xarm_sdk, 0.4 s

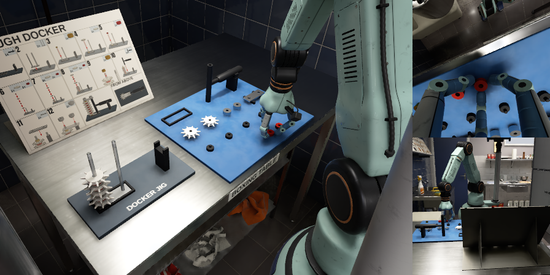R 283 -268 23, 0 0 -100, 85 52 0, 28, tips 0 -21 145, 20 12 145, -19 11 145. Base. Camera -13 423 598, 47 -60 -65, -77 -64 4
arm.set_servo_cartesian([283.1, -267.8, 23.1, -179.9, 0.0, 121.5])
arm.set_gripper_position(166)
arm.move_thumb(0.0, -21.2, 145.0)
arm.move_index(19.6, 11.6, 145.0)
arm.move_middle(-18.7, 11.0, 144.8)
base.move(0.0, 0.0, 0.0)

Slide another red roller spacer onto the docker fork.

arm.set_servo_cartesian([283.3, -268.5, 22.6, -179.8, 0.2, 121.5])
arm.set_gripper_position(32)
arm.move_thumb(0.0, -14.6, 146.2)
arm.move_index(12.2, 7.1, 146.0)
arm.move_middle(-12.2, 7.0, 145.9)
base.move(-0.1, 0.0, 0.0)
